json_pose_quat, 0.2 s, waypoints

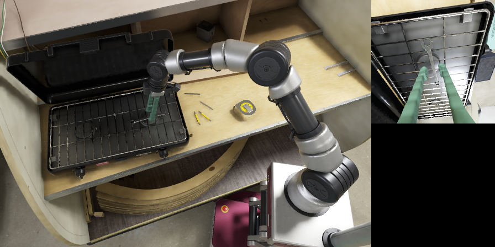R 667 -204 87, 22 12 -97, -47 88 0, 30. Camera 428 343 951, 9 -52 -85, -99 -16 -1
{"arm": {"position": [0.667, -0.204, 0.087], "rotation": [0.125, -0.243, 0.962, 0.031], "gripper": 0.030}}

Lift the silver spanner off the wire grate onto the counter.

{"arm": {"position": [0.669, -0.204, 0.082]}}
